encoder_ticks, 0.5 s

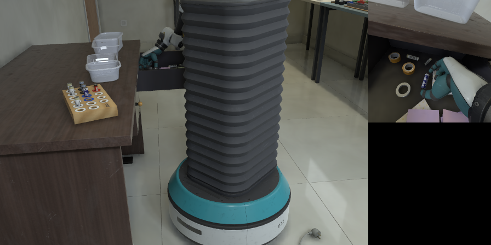R joints -48 33 45 24 39 72, -60 -579 609, 35 25 -90, 59 -81 0, 38, tips 15 10 125, 15 83 126, 6 44 74, -10 40 66, -21 39 60. Torso joints 343. Base. Camera 1106 797 1141, -65 -63 -42, -68 73 -3
1506,2425,2558,2317,2492,2864,38,15,10,125,15,83,126,6,44,74,-10,40,66,-21,39,60,343,0,0,2048

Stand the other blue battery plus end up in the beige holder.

1576,2407,2462,2250,2522,2900,38,15,10,125,15,83,126,6,44,74,-9,40,66,-21,39,60,343,0,0,2048
